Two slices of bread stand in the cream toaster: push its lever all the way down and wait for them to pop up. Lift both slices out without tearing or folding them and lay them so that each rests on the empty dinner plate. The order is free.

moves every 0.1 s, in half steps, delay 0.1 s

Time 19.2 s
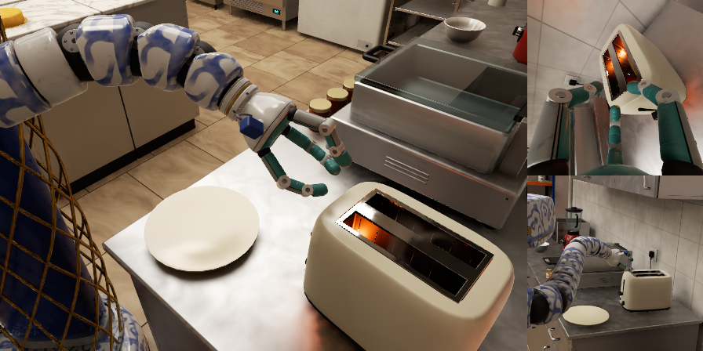C540 R522587357578546458460589522041t500471647i525514647m475514647e404564369

hold
hold
hold
hold
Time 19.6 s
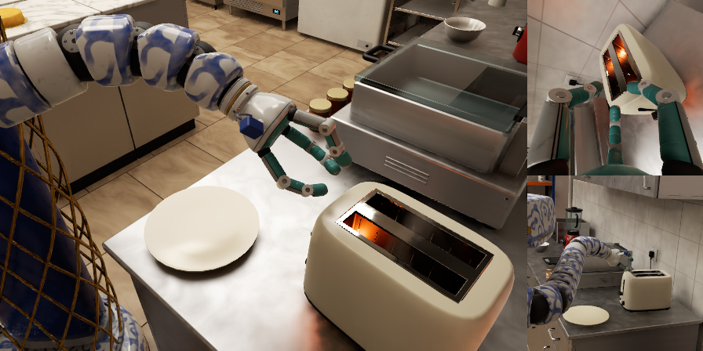C540 R522587357578546458460589522041t500471647i525514647m475514647e404564369

hold
hold
hold
hold
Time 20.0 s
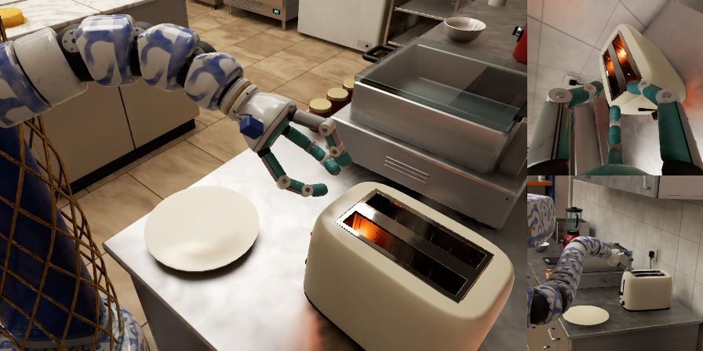C540 R522587357578546458460589522041t500471647i525514647m475514647e404564369

hold
hold
hold
hold
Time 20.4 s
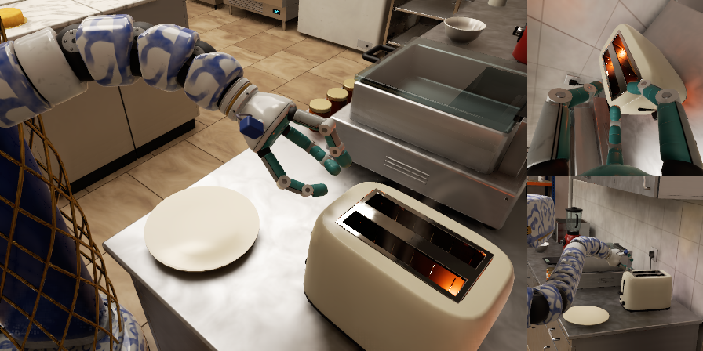C540 R522587357578546458460589522041t500471647i525514647m475514647e404564369

hold
hold
hold
hold
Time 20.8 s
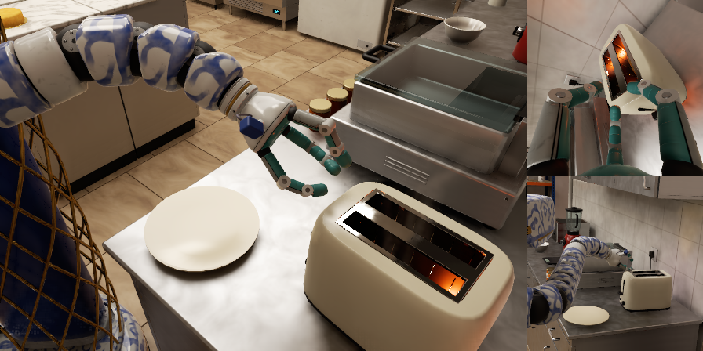C540 R522587357578546458460589522041t500471647i525514647m475514647e404564369

hold
hold
hold
hold
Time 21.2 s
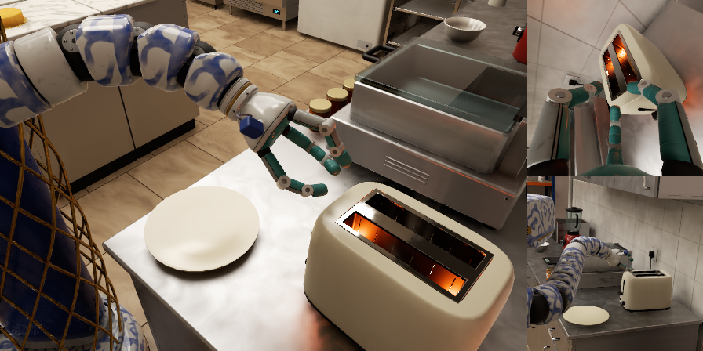C540 R522587357578546458460589522041t500471647i525514647m475514647e404564369

hold
hold
hold
hold
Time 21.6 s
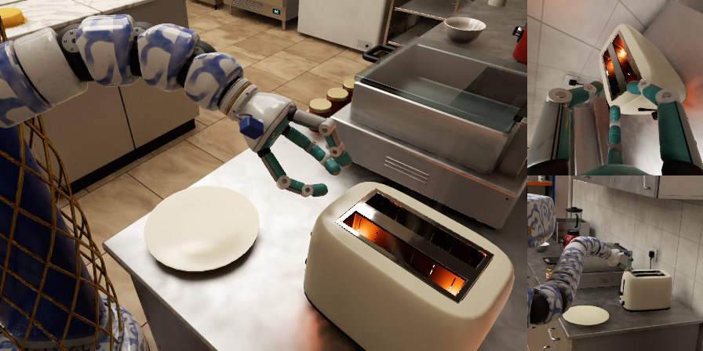C540 R522587357578546458460589522041t500471647i525514647m475514647e404564369

hold
hold
hold
hold
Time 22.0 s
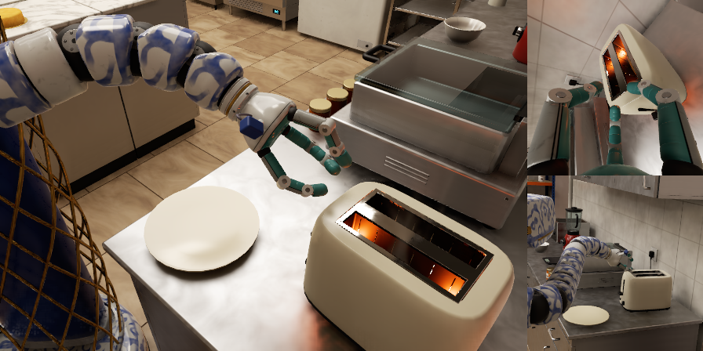C540 R522587357578546458460589522041t500471647i525514647m475514647e404564369

hold
hold
hold
hold
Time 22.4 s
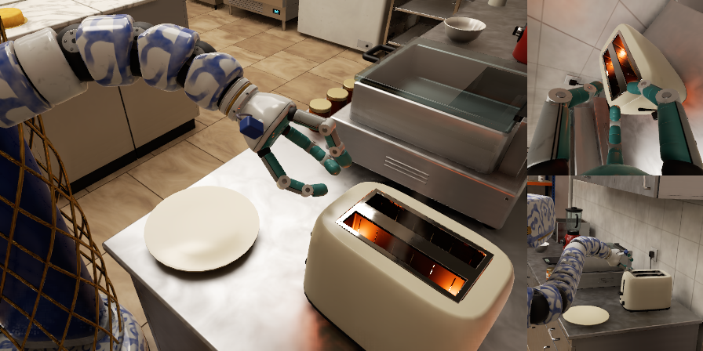C540 R522587357578546458460589522041t500471647i525514647m475514647e404564369

hold
hold
hold
hold
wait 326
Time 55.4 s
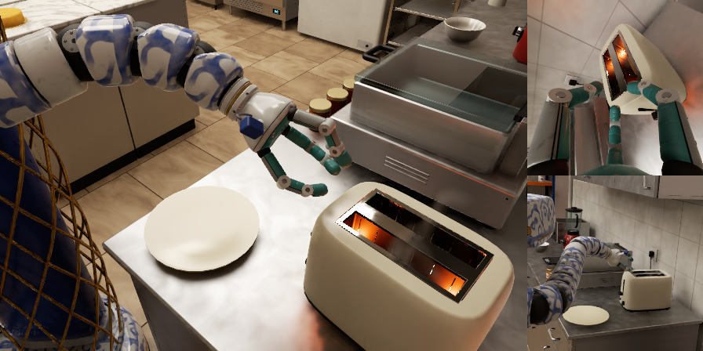C540 R522587357578546458460589522041t500471647i525514647m475514647e404564369

hold
hold
hold
hold
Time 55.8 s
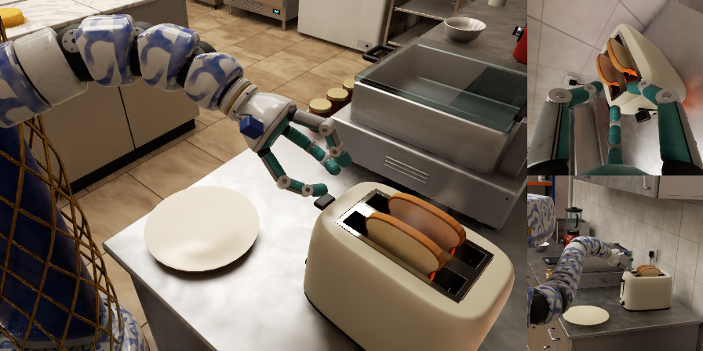C540 R522587357578546458460589522041t500471647i525514647m475514647e404564369

hold
hold
R519502479
R539506457
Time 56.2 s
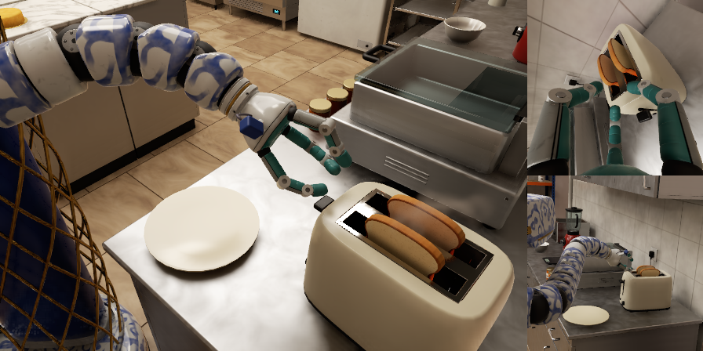C540 R522587357578546458460589522041t500471647i525514647m475514647e404564369

R555510442
R556512437
R553514440e546482473
R549514444
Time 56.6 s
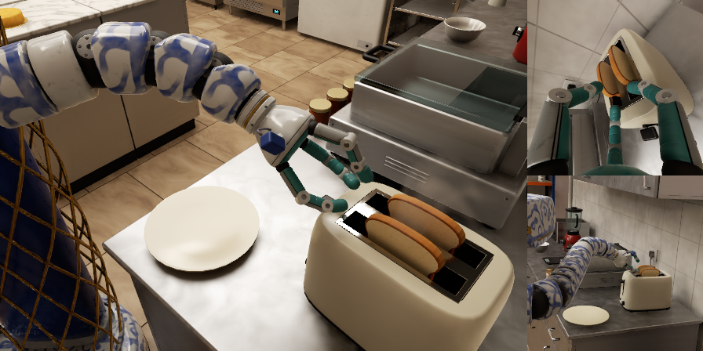C540 R530589350578546458459589522041t500471647i525514647m475514647e410561366

R543518450
R540520455
R535520458
R532516464
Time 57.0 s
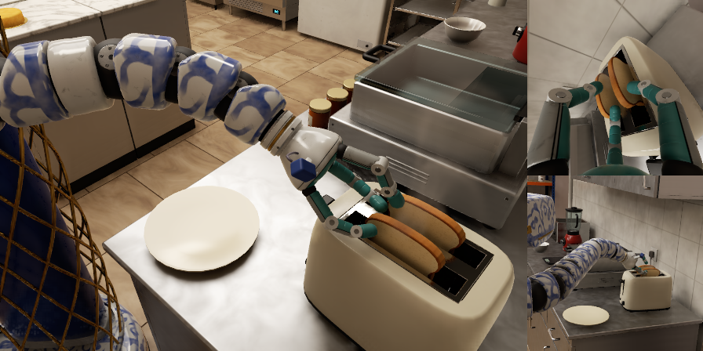C540 R537592342578546458459589522041t500471647i525514647m475514647e416558363

R522512476
hold
hold
hold
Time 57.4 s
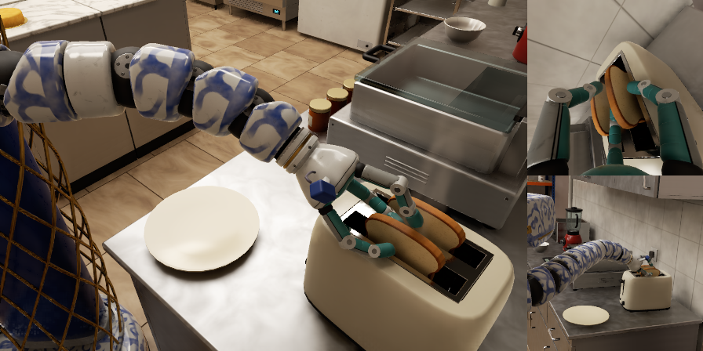C540 R542595337578546458459589522041t500471647i525514647m475514647e421556363

R497498500
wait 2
R499498501i492495500m509495500
Ri491495501m509495501
Ri490495501m510495501
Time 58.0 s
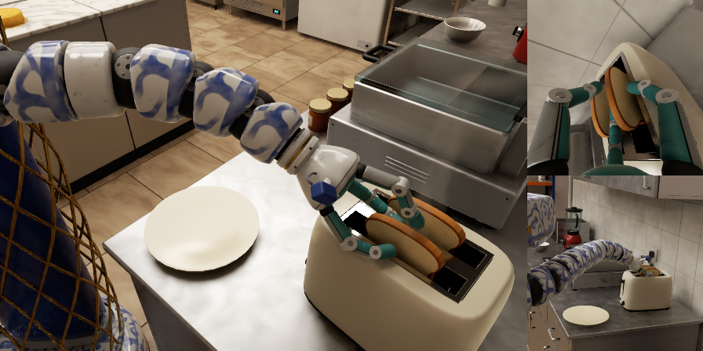C540 R542595336578546458460589522039t500471647i524514647m477514647e421556363

Ri492495499m508496499
Rm505497499
hold
hold
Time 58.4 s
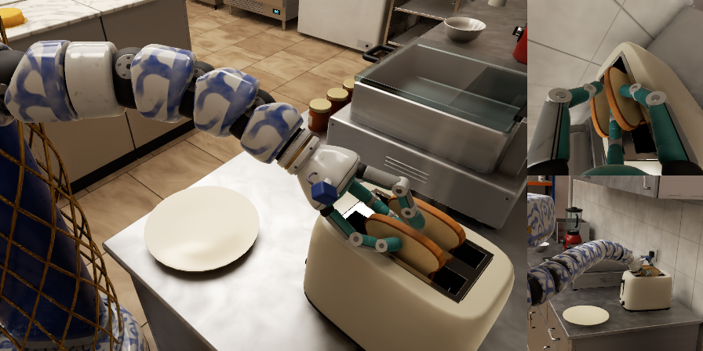C540 R543595336578546458460589522024t500471647i514508647m486508647e421556363

hold
Ri498500500
hold
hold
hold
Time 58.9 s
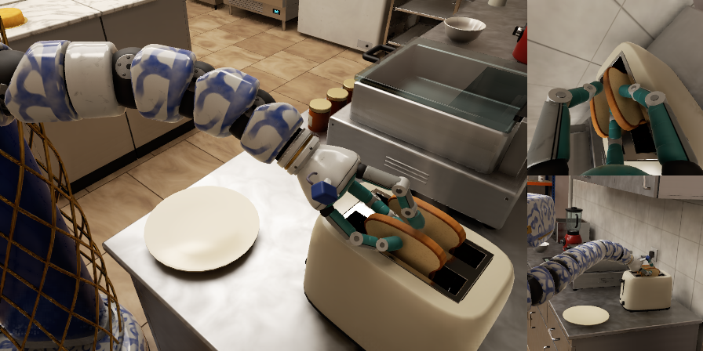C540 R543595336578546458460589522023t500471647i513507647m487507647e421556363

hold
R496496501
hold
hold
R497498500
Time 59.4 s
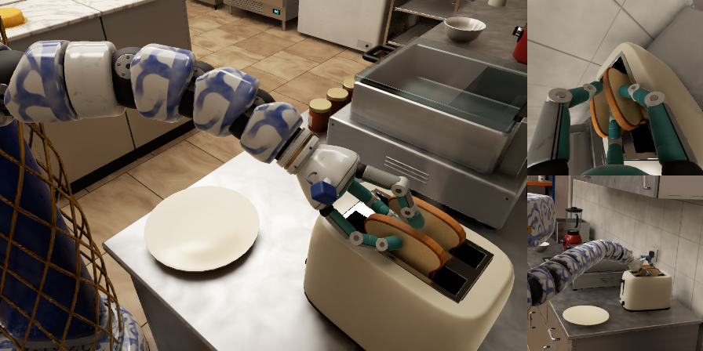C540 R542595336578546458460589522023t500471647i513507647m487507647e421556363

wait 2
R497472500e499488496
R497446500e497486494
R497418500e496474493
R494404500
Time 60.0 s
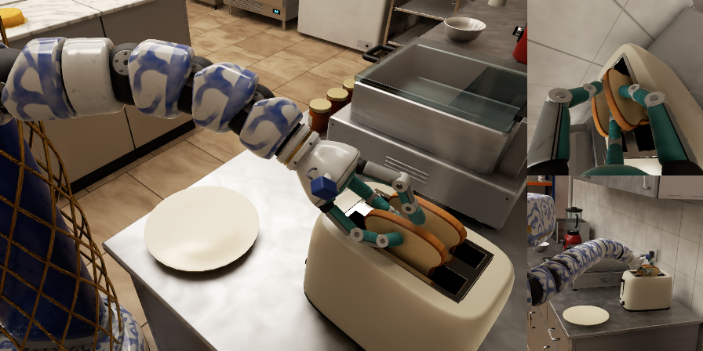C540 R542592336578546458460589522023t500471647i513507647m487507647e420555363

R487402507
R478404518
R464418535497502503500
R450432549496504507500
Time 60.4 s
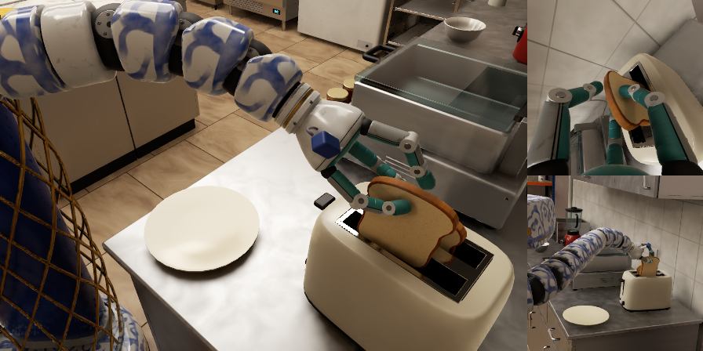C540 R541577337578546458460589522023t500471647i513507647m487507647e419546362

R429458565494508511500
R415476579490512515500
R404490587488516520500
R398496593484520524500
